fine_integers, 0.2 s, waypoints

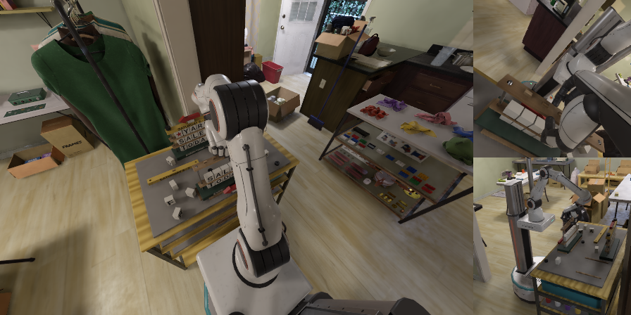R 480 -116 225, -2 2 -100, -100 -1 2, 13, tips 25 43 154, 25 91 156, 9 64 89, -14 60 80, -31 59 72. Base. Head -32 49. Camera 8 115 804, 56 -35 -75, -52 -85 0
47995,-11575,22455,-22282,22136,497,1310,2469,4290,15435,2453,9100,15594,902,6360,8919,-1401,5992,7958,-3096,5906,7249,0,0,0,-5509,8478

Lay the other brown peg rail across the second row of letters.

48020,-11521,21821,-22407,22050,322,0,2651,6177,14657,2767,7230,14751,904,6368,8920,-1421,6027,7917,-3031,5888,7304,-1,59,1,-5506,8479
